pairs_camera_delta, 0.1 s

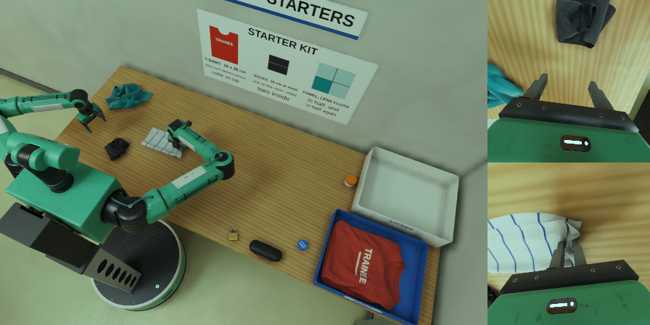R -347 -76 1708, -8 45 89, 92 38 -11, 17. L -778 -198 1637, -2 49 87, -60 69 -40, 84. Base. Camera 2303, 3 -48 -88

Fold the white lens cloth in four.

R: position x=-4 y=+0 z=+2 rotation rx=+0.2 ry=-1.0 rz=+0.6 grip=-9 | L: position x=+0 y=+0 z=+0 | base forward=+0 left=+0 turn_left=+0.0
